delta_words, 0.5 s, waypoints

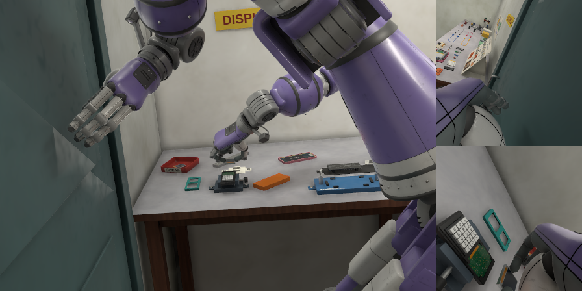R -10 489 1464, 3 86 50, -100 0 6, 13, tips 17 27 107, 17 65 108, 6 45 63, -10 43 56. L -238 184 843, -83 55 -3, -8 -7 99, 96, tips 15 12 123, 21 -106 124, 4 -106 125, -13 -107 122. Base. Camera 545, -3 29 96, 100 9 0

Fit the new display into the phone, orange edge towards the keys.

R left 8 down 17 near 38 tipaway 0 close 13t500507497i502492496m500500500r500500500 L right 0 B500500500
